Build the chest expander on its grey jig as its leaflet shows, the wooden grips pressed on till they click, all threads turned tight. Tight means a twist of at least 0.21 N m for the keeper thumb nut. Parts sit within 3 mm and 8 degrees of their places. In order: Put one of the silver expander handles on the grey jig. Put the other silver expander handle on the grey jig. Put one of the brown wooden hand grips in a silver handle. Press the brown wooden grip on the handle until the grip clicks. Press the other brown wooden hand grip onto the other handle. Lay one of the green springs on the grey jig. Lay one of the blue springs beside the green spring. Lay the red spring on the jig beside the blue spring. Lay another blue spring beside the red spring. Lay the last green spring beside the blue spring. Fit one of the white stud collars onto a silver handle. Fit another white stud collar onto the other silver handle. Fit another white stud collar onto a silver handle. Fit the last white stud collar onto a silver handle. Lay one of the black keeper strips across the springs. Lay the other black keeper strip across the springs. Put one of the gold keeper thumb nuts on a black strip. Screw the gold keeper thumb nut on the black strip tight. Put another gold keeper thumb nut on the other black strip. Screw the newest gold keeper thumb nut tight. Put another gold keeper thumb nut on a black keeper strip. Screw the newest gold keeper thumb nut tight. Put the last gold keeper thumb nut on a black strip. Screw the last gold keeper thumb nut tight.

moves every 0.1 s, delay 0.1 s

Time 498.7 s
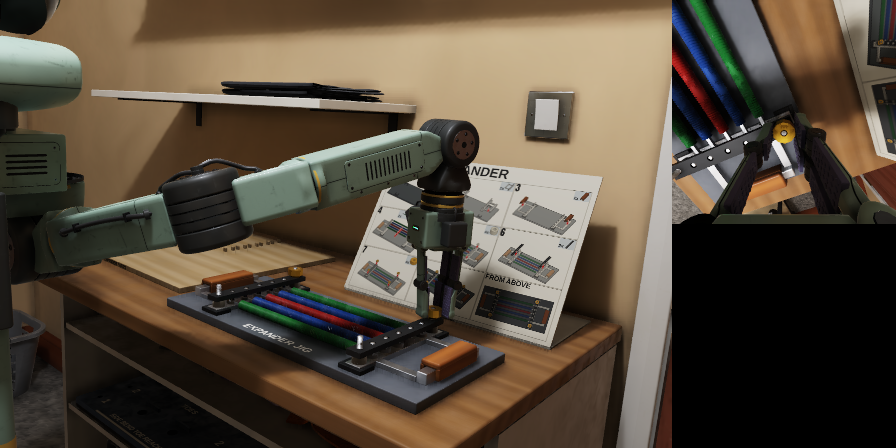C510 R542569476500600501595500531026e464530436

R499500500500557501500
R499500500500556501500
R500500500500556501500
R500500500500556501500
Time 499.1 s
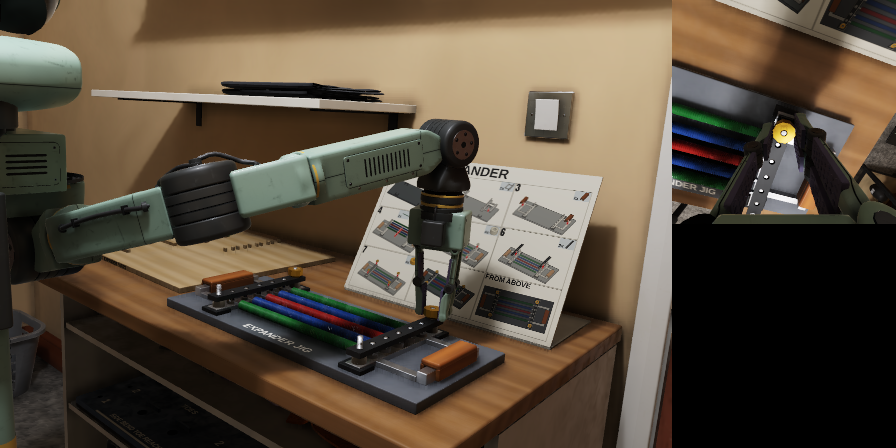C510 R542569476500600501587500451025e463528436

R500500500500555501500
R500500500500555501500
R500500500500556501500
R500500500500556500500
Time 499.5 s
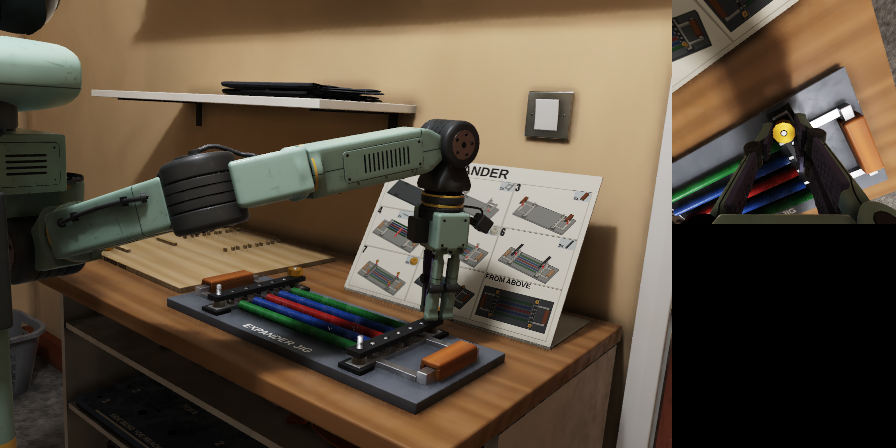C510 R542569476500600500522500402026e463526437

R500500500500557500500
R501500500500556500500
R501500500500556501500
R501500500500556501500
